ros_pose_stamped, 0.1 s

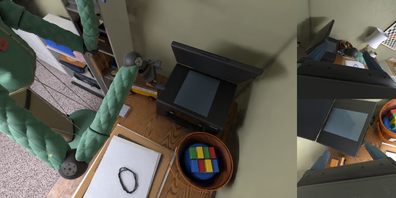R 853 -334 448, 63 -9 -77, -21 -98 -5, 110. L 715 -96 781, 54 -78 -32, -74 -62 25, 110. Camera 668 -797 1121, 11 47 -88, 96 -29 -4
right_pose: {position: {x: 0.8535, y: -0.3344, z: 0.4479}, orientation: {x: 0.935, y: -0.109, z: 0.337, w: 0.011}}
right_gripper: {position: 0.1100}
left_pose: {position: {x: 0.7147, y: -0.0961, z: 0.7811}, orientation: {x: 0.764, y: -0.275, z: 0.477, w: 0.336}}
left_gripper: {position: 0.1100}

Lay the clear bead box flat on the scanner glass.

right_pose: {position: {x: 0.8106, y: -0.3154, z: 0.4130}, orientation: {x: 0.938, y: -0.139, z: 0.318, w: 0.018}}
left_pose: {position: {x: 0.7153, y: -0.0957, z: 0.7808}, orientation: {x: 0.764, y: -0.275, z: 0.478, w: 0.336}}
